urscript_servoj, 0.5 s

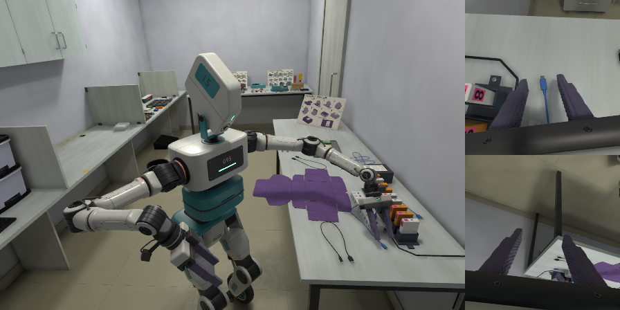R joints 134 91 -121 114 -67 72 148, 427 -330 222, 33 47 -82, -82 57 0, 70. L joints 80 48 -93 53 -65 48 -42, 685 369 51, 48 -34 -81, -58 -82 0, 51. Torso joints 321. Base. Camera 914 -693 860, -66 63 -40, 70 71 -6
servoj([2.3466, 1.5849, -2.1137, 1.9888, -1.1668, 1.2610, 2.5775]) # right
rq_move(115) # right
servoj([1.3920, 0.8423, -1.6265, 0.9179, -1.1312, 0.8324, -0.7391]) # left
rq_move(153) # left
set_torso([0.321])
set_base([0.000, 0.000, 0.0000])

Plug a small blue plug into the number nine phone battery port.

servoj([1.3150, 0.7951, -1.6043, 0.8488, -1.1081, 0.7724, -0.7842]) # left
rq_move(204) # left
set_base([0.000, 0.000, -0.0003])
